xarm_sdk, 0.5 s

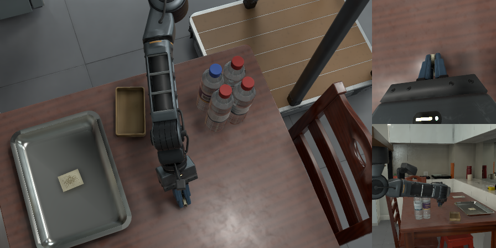R 768 641 778, -4 58 -81, 100 8 0, 12. Camera 970 926 2198, -19 -32 -93, -94 34 7
arm.set_servo_cartesian([767.6, 641.3, 778.0, 179.7, -35.5, 94.6])
arm.set_gripper_position(105)

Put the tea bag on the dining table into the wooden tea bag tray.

arm.set_servo_cartesian([768.0, 642.0, 777.7, 179.4, -35.6, 94.8])
arm.set_gripper_position(50)
